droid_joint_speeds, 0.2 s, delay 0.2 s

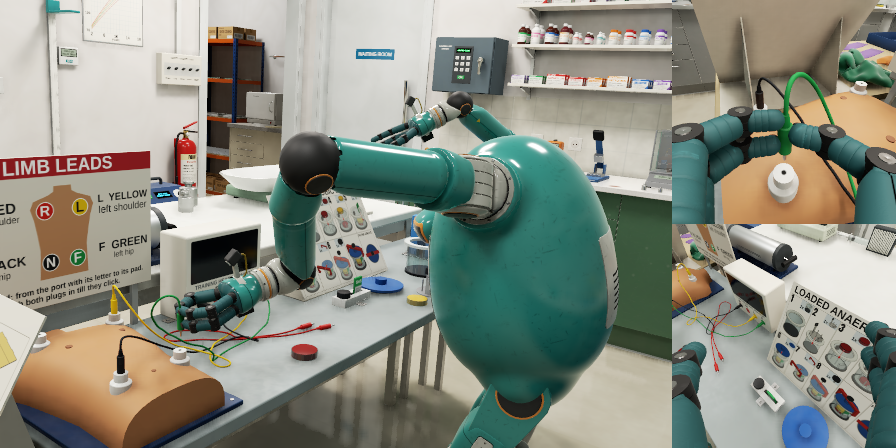R joints 16 87 37 139 -83 62 -66, 388 -236 418, 70 51 -50, 59 -81 0, 126, tips 0 -75 146, 12 74 147, -12 74 147. L joints 94 85 -126 125 15 -102 -125, 417 550 167, 47 85 -24, 87 -49 -1, 4, tips 0 12 130, 12 -8 130, -12 -10 132. Torso joints 468. Base. Camera -239 1319 558, 43 -88 -21, -89 -45 6

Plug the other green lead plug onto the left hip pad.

[0.00, 0.00, 0.00, 0.00, 0.00, 0.00, 0.00, 0.00, 0.000, 0.000, 0.000, 0.000, 0.000, 0.000, 0.000, 0.000, 0.000, -0.09, -0.12, 0.00, -0.07, 0.01, -0.06, 0.05, 1.00, 0.000, 0.000, 0.000, 0.000, 0.000, 0.000, 0.000, 0.000, 0.000, 0.000, 0.000, 0.000, 0.00]
